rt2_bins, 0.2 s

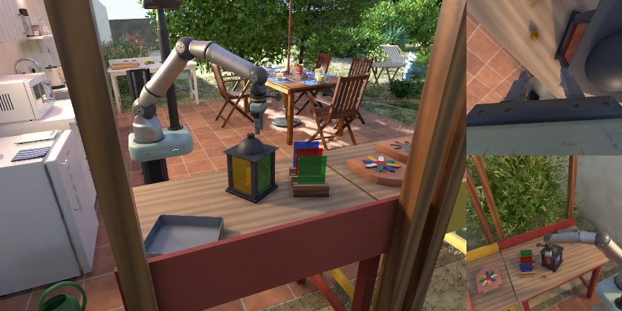R 437 456 225, 0 1 -100, 81 -58 -1, 53. Camera 1560 -10 649, -87 27 -41, 31 95 -4

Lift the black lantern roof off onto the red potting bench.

0 139 104 151 128 128 128 132
